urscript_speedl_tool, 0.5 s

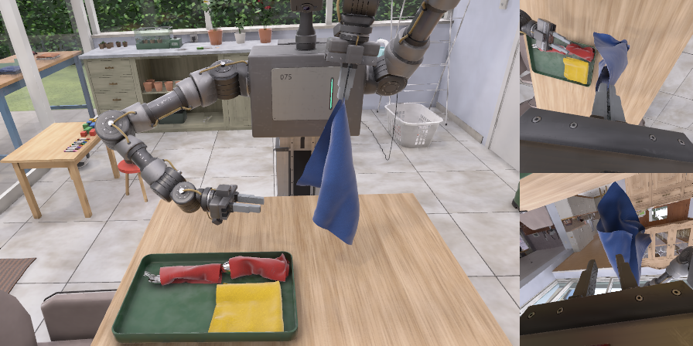R -28 556 844, 97 0 -24, 24 1 97, 31. L 187 259 855, -13 99 -4, 99 13 -3, 2. Base. Camera 756, -2 48 88, 100 4 0

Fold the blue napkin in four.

speedl(in_tool([0.000, 0.000, 0.000, 0.00, 0.00, 0.00]), a=5) # right
rq_move(182) # right
speedl(in_tool([0.000, 0.000, 0.000, 0.00, 0.00, 0.00]), a=5) # left
rq_move(248) # left
set_base([0.000, 0.000, 0.000])
